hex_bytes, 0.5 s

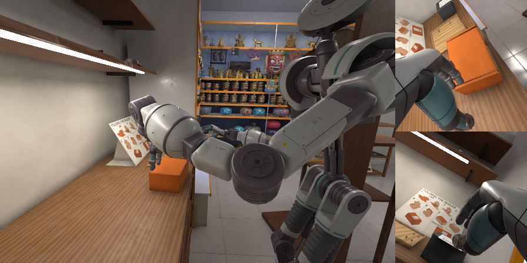R 51 351 1403, -86 49 -13, -49 -87 -7, 21, tips 22 37 152, 30 78 153, 6 80 154. L -175 312 755, 0 99 -17, 4 -17 -98, 69, tips 21 -13 153, 30 -102 155, 6 -103 155. Base. Camera 1316, 1 22 98, 100 -3 0

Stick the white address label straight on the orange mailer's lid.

7B773EA777688047F9CA47FF7DF81480081E80A8008008008028047FC8008008006BD800800800800800800800800800800800800
